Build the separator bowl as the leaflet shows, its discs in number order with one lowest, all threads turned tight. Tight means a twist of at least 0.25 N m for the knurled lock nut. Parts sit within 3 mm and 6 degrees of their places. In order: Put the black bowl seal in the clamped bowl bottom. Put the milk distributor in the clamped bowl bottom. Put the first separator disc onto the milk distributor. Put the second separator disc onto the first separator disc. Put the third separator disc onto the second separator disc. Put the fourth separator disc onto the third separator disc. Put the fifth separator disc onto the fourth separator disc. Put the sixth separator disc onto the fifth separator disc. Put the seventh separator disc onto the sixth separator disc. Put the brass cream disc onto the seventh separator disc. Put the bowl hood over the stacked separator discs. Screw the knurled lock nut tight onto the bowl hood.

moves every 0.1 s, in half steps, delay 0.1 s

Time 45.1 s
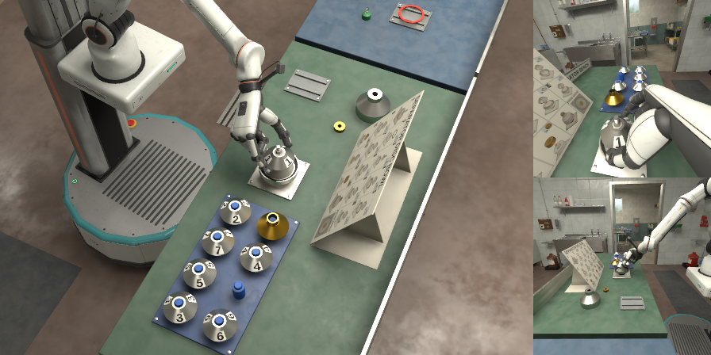C555 R495892537554577465447499415055t521514677i521617678m509564589r486561579l469559572e408772617

R496520502t501509500i501492500
R497508500t501506500i501494500
Rt501505500i501496500m500500502r500499501l501500501
Rt500504500m500499504r500499503l501499503
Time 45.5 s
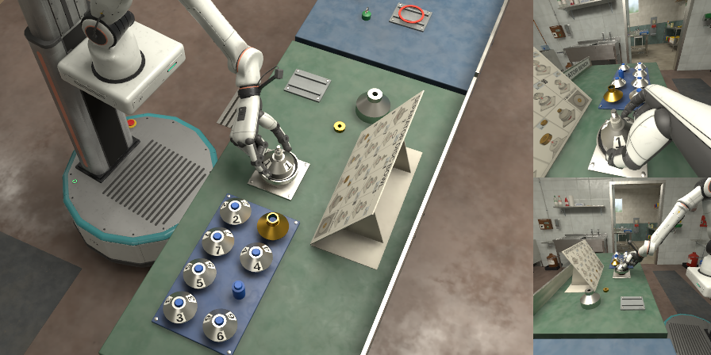C555 R495896537554576465447499415055t522514677i521618678m509564589r486561580l469559572e410773616

Rm500499505r500498504
R499496502t500502500i500498500m500500501r500500501l500500501
Rt500501500i500499500m500501497r500501497l500501498
R497496500t500499500i500501500m500501496r500501497
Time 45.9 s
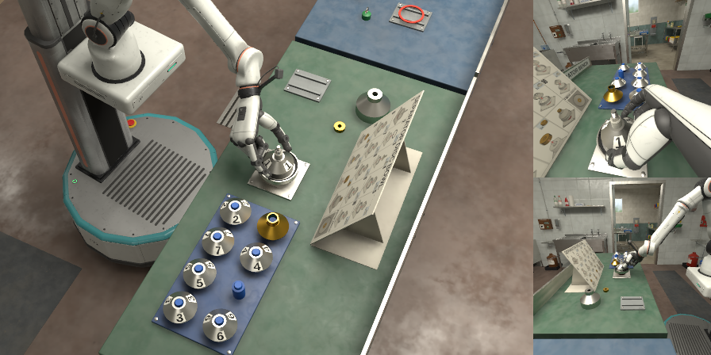C555 R495895537554576465447499415056t521514677i521618678m509563592r486560582l469559574e410773616

R498496499t500498500i500502500
R486488505t500498500i500502500
R469478514t500497500i500503500m500500501
R447474512498504499500t500494500i500507500m500499507r500500504l501497504
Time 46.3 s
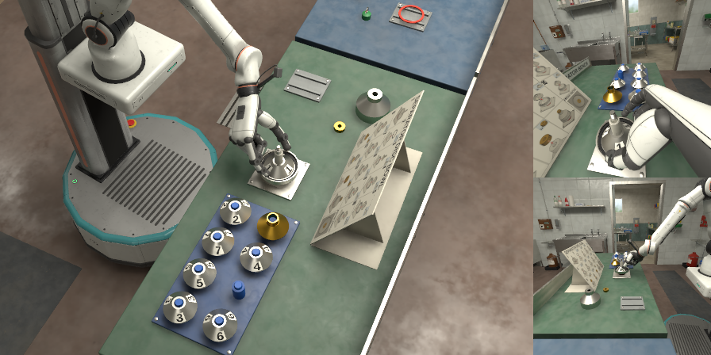C555 R492893539554576465447499415060t521511677i521621678m509564590r486560580l469559573e406771618

R430478496496512495500m500499508r500498505l500499504
R424488477495520491500m500500509r500495507l501498508
R428502462491528488500m500500508r500498508l501499505
R435512450489532489500m500499507l501500504
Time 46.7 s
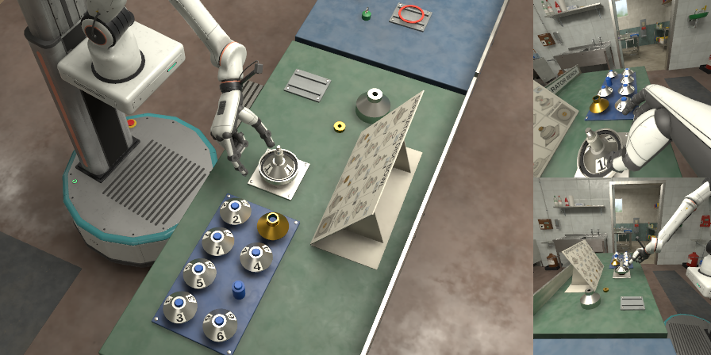C555 R477890534553571454436499423067t521506677i521627678m509563601r486556588l469556580e400769619

R442518445489532489500r500501505l500500502
R446520443489532489500l500500502
R447522441487532490500r500500502l500500502
R452520445488526493500l501500502
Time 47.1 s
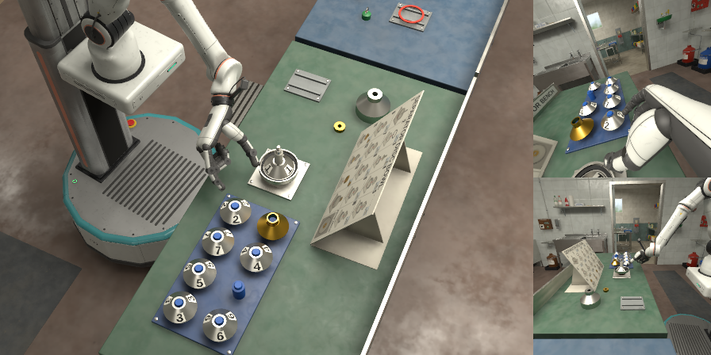C555 R465893521547562437420499440067t521506677i521627678m509562605r486557593l469556583e407773612

R460516457492516497500l501499501
R474508472497508498500l501499501
hold
R497500498
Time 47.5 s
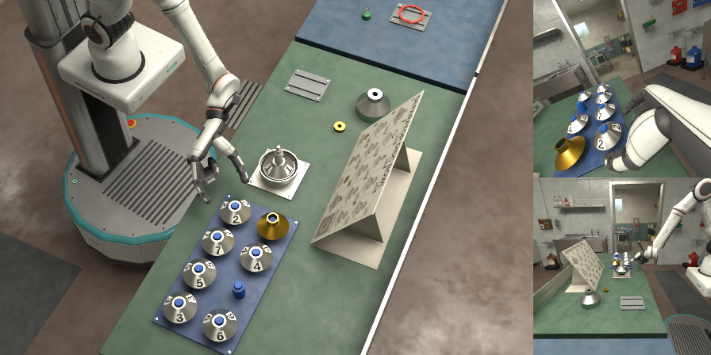C555 R459896514544559432416499446067t521506677i521627678m509562605r486557594l470555584e409775608

hold
hold
R508512483499500502500
R519524466
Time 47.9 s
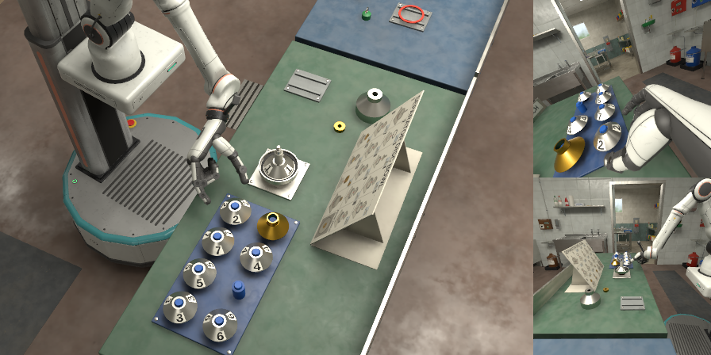C555 R460897513543559432416499446067t521506677i521627678m509562605r486557594l470555584e411777607

R522532459
R521528460499500502500
R515522468
R510516477
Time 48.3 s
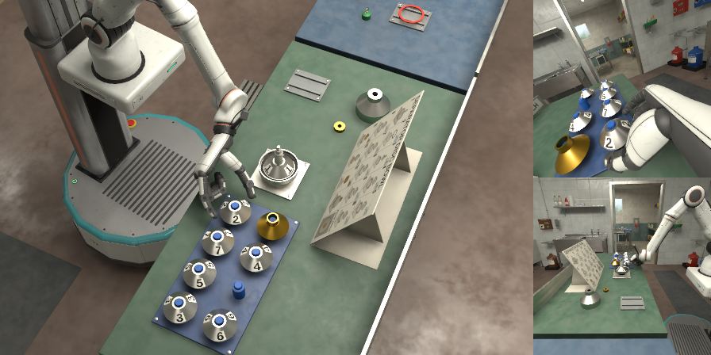C555 R465903504542559431416497446067t521506677i521627678m509562605r486557594l470555584e417783600

R503506490
R500500497500500500500
hold
R499498502
Rt500503500i500497500
Rt500505500i500494500
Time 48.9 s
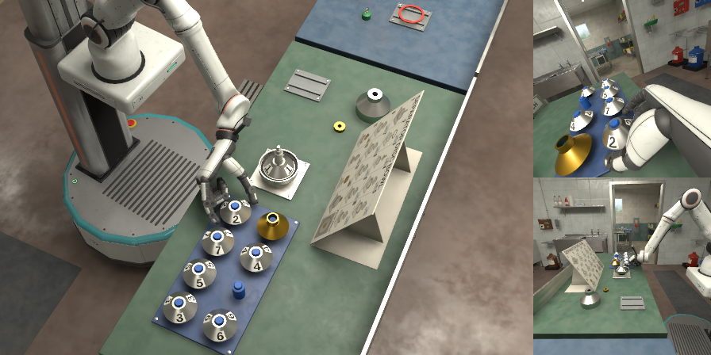C555 R466904503542559431416497446066t521506677i521626678m509562605r486557594l470555584e418784599

R499498504
Rt500504500i500494500
Rt500504500
Rt500504500i500497500
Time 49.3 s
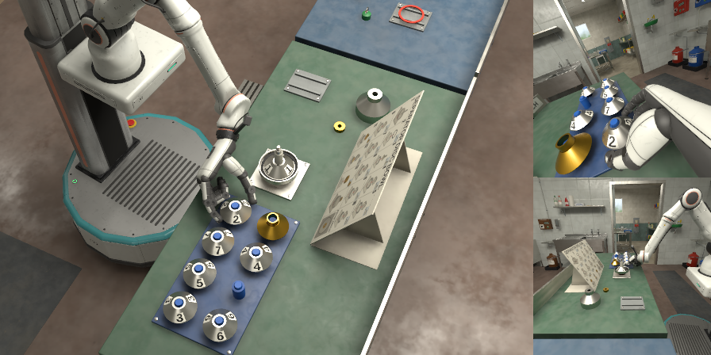C555 R466904503542559431416497446057t522512677i521619678m509562605r486557594l470555584e418784599

Rt500501500i500498500
R497498500t500504500i500494500m500500498r500500498l500500498
Rt500508500i500490500m500500495r500500496l501500496
Rt500509500r500500496
Rt500511500i501489500m500500495r500500496l501501496
Rm500500496r500500496l501501496
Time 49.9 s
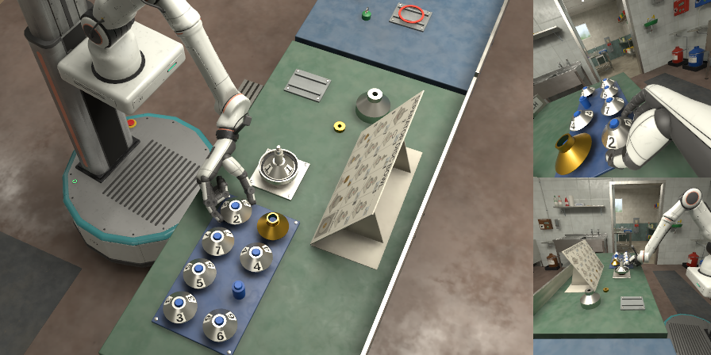C555 R466904503542559431416497446054t521513677i521617678m509562600r486557590l470556581e418784599

Ri501490499m500500496r500500496
Rt501509499i501491499m500500496r499501496l500501497
Rm500500496r499501496l500501497
Ri500492500m500500496r499501496l500501497
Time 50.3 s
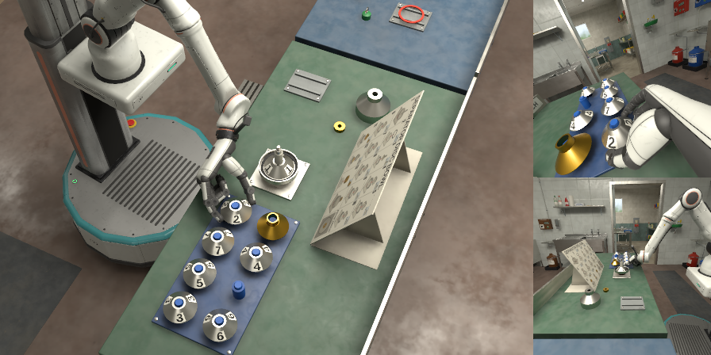C555 R466904503542559431416497446054t521514677i522616678m509562595r486557585l470557576e418784599

Rt500506500i500494500m500501496r500501497l500501497
R499484502t500504500i500496500m500501499r500502499l500501499
R499458502t500503500m500500502r500502501l500500502
R499430502501498498500t500503500i500497500m500500505r500500504l501499504
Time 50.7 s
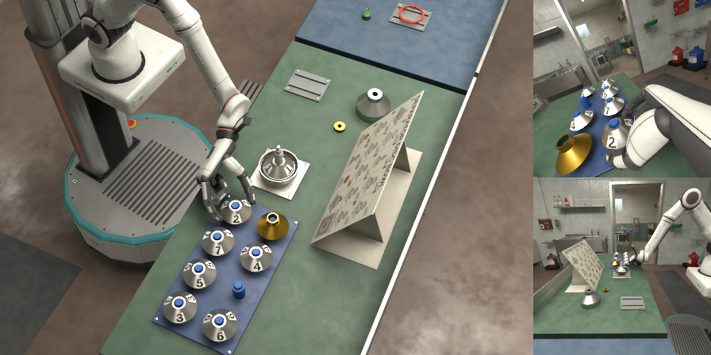C555 R466902503542559431416497446055t521513676i521617678m509563591r486559582l469559574e416782601

R500410503501496498500i500496500m500499505
R505400509500490500500t500505500i500495500m500500503
R512402520499482502500t500506500i501494500m500500501
R525412532498474499500t500507500m500501498r499501498l500500499
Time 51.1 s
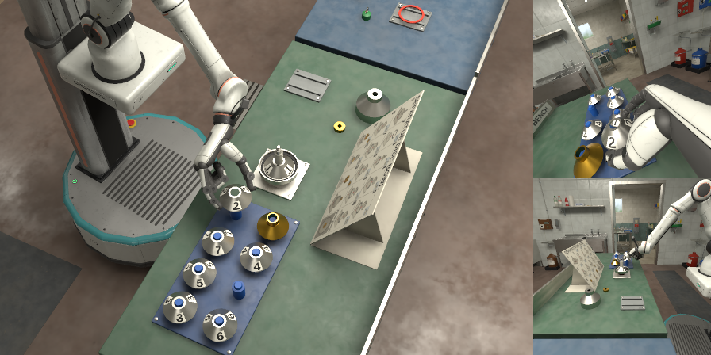C555 R467883505546560434419498441055t521513676i521617678m509562597r486559585l470557577e403772610

R538432549500472500500t500506500m500501497
R549454564500472500500
R559478571498472499500
R560496572498474499500i500495500
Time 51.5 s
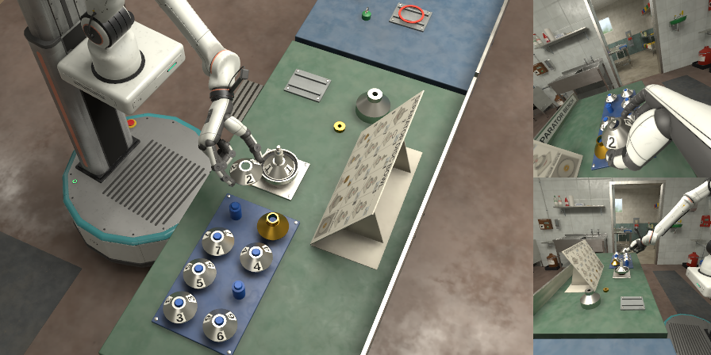C555 R477870517558560445433497426055t521513676i522617678m509563594r485559584l469557576e394767619

R562500573501474498500
R556506569501480498500m500499501
R549518561500488500500t501506500i501493500m500499500
R535542543t501507500m500500499r500501499l501501499
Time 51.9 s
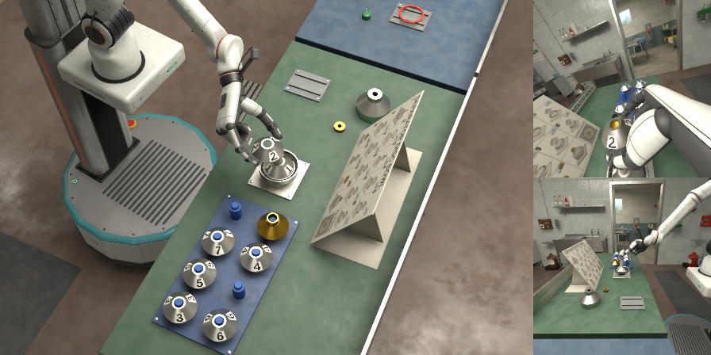C555 R490871533566560455445497416055t521513676i521617678m509563594r485559584l469557576e395767622

R520568520501498498500i500493500r500501498
R505576506m500501498l501501499
R499562502
R497536500
